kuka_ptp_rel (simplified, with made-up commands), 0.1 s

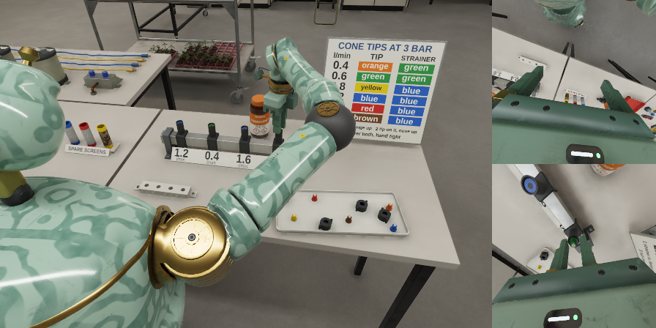R joints 120 49 -108 72 -113 112 -76, 576 -379 135, 0 1 -100, 87 -50 0, 22. L joints 156 41 -90 110 -87 137 -153, 291 166 372, 1 0 -100, 0 100 0, 110. Torso joints 281. Base. Camera -195 -344 674, 75 6 -66, 5 -100 -4

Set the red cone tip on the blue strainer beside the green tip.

R: PTP_REL {A1 1.04, A2 -0.14, A3 -0.28, A4 -0.34, A5 -0.10, A6 1.12, A7 -0.82}
